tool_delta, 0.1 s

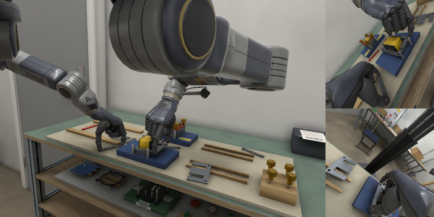R 8 262 625, -7 100 4, -47 0 -88, 47, tips 15 4 124, 15 90 126, 6 43 74, -10 41 64, -21 39 59. L -165 298 689, 0 100 0, -81 0 -58, 45, tips 15 -6 124, 15 -88 126, 6 -44 74, -10 -40 66, -21 -39 59. Base. Camera 329, 1 23 97, 100 -4 0

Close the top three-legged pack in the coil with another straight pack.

R513500500500485499499t500502500i500499500m500500500r500499502l501500500 L501500503500500500501t500500500i500500500m500500500r500499500l500500500 B500500500
